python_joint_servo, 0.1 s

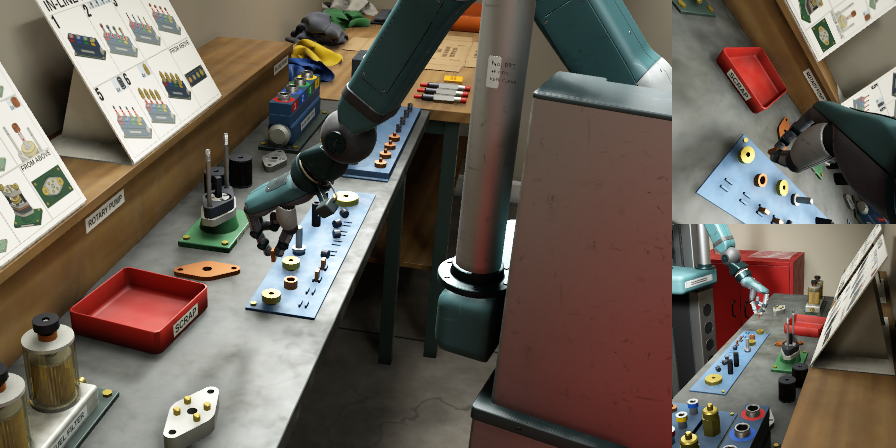R joints -88 31 120 -10 -20, 80 533 897, 21 7 -97, -24 97 2, 0, tips 15 39 124, 17 54 126, 6 45 64. Torso joints 637. Base. Camera -890 -65 1472, 81 41 -42, 47 -88 3
arm.servo_j([-1.528, 0.538, 2.093, -0.183, -0.356])
arm.gripper.move(0.000)
arm.move_thumb(0.015, 0.039, 0.124)
arm.move_index(0.017, 0.054, 0.126)
arm.move_middle(0.006, 0.045, 0.064)
torso.move(0.637)
base.move(0.000, 0.000, 0.000)

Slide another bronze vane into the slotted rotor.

arm.servo_j([-1.533, 0.543, 2.056, -0.147, -0.365])
arm.move_thumb(0.016, 0.049, 0.121)
arm.move_index(0.018, 0.043, 0.122)
